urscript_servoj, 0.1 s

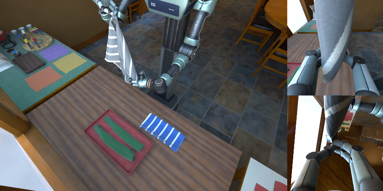R joints 28 19 126 84 -88 -127, 472 -75 1420, 27 92 -30, -95 20 -25, 0, tips 0 -4 143, 12 3 145, -12 4 146. L joints 13 1 71 72 -88 -10, 485 24 1033, 1 -94 -33, -100 1 -7, 0, tips 0 5 143, 12 -7 145, -12 -7 145. Torso joints 931. Base. Camera 981 510 1724, -49 -38 -78, -61 79 0
servoj([0.4897, 0.3332, 2.2071, 1.4586, -1.5333, -2.2207]) # right
rq_move(255) # right
set_thumb([0.000, -0.004, 0.143]) # right
set_index([0.012, 0.003, 0.145]) # right
set_middle([-0.012, 0.004, 0.146]) # right
servoj([0.2214, 0.0177, 1.2458, 1.2551, -1.5298, -0.1681]) # left
rq_move(255) # left
set_thumb([0.000, 0.005, 0.143]) # left
set_index([0.012, -0.007, 0.145]) # left
set_middle([-0.012, -0.007, 0.145]) # left
set_torso([0.931])
set_base([0.000, 0.000, 0.0000])

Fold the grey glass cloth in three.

servoj([0.4276, 0.4157, 2.2279, 1.4874, -1.4270, -2.0993]) # right
set_thumb([0.000, 0.012, 0.134]) # right
set_index([0.012, -0.009, 0.139]) # right
set_middle([-0.012, -0.010, 0.139]) # right
servoj([0.1948, 0.0443, 1.3197, 1.2465, -1.5198, -0.1499]) # left
rq_move(254) # left
set_thumb([0.000, -0.008, 0.135]) # left
set_index([0.012, 0.004, 0.139]) # left
set_middle([-0.012, 0.005, 0.139]) # left
set_base([0.000, 0.000, -0.0001])
